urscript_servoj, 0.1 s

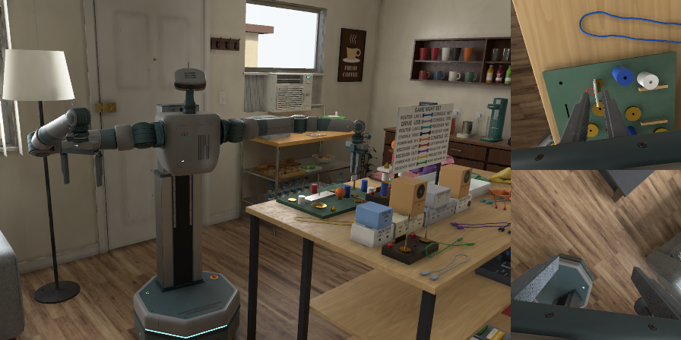R joints 112 104 -83 130 104 -114 68, 284 -543 234, 0 -1 -100, -63 -78 0, 128. L joints 79 98 -79 54 -89 91 -123, 266 924 128, 0 0 -100, 98 17 0, 22. Torso joints 655. Base. Camera 2037 -772 712, -84 49 -24, 50 87 3
servoj([1.9486, 1.8130, -1.4559, 2.2746, 1.8216, -1.9935, 1.1898]) # right
rq_move(0) # right
servoj([1.3750, 1.7120, -1.3763, 0.9503, -1.5475, 1.5879, -2.1542]) # left
rq_move(212) # left
set_torso([0.655])
set_base([0.000, 0.000, 0.0000])

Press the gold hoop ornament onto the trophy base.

servoj([1.3669, 1.7131, -1.4000, 0.9550, -1.5276, 1.5628, -2.1514]) # left
set_base([0.000, 0.000, 0.0001])
